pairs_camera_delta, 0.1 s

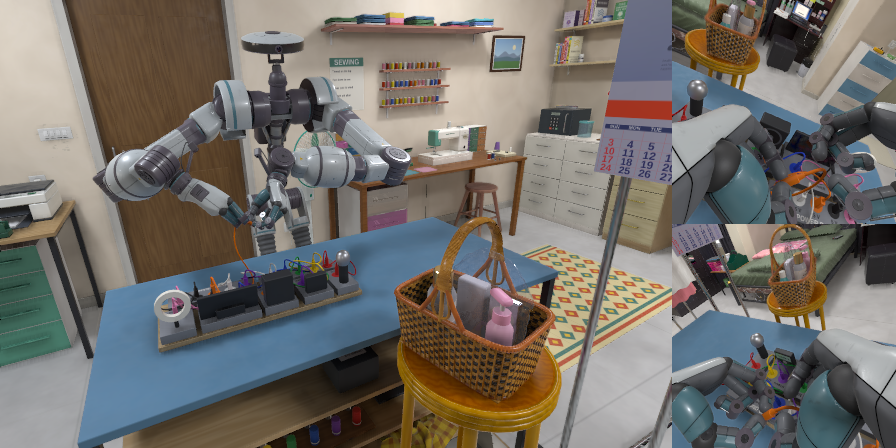R -273 -15 1069, 42 48 77, 69 39 -62, 10, tips 24 37 133, 26 80 135, 8 55 92. L -247 6 1106, -62 75 -22, -70 -42 58, 0, tips 24 -45 133, 28 -69 136, 9 -56 78. Base. Camera 576, -4 -94 -35

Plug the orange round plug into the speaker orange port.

R: position x=+1 y=+2 z=+3 rotation rx=+0.1 ry=-0.1 rz=-0.2 grip=+1 thumb thumb_x=-1 thumb_y=+0 thumb_z=+1 index index_x=+0 index_y=-1 index_z=-1 middle middle_x=+0 middle_y=+0 middle_z=+0 | L: position x=+0 y=+0 z=+0 grip=+1 thumb thumb_x=+1 thumb_y=-4 thumb_z=-2 index index_x=+1 index_y=+7 index_z=-4 middle middle_x=+0 middle_y=+0 middle_z=+0 | base forward=+0 left=+0 turn_left=+0.0
